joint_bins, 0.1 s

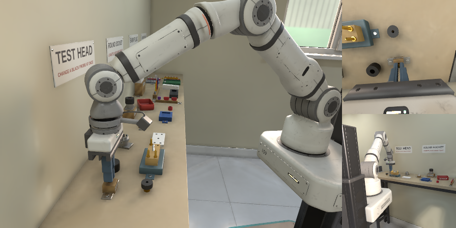R joints -12 48 72 0 60 25, 705 131 42, -1 0 -100, 23 97 -1, 5. Torso joints 409. Base. Camera 668 615 378, -20 -92 -35, -98 19 5

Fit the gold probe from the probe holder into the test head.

128 126 127 128 130 128 0 128 128 128 128
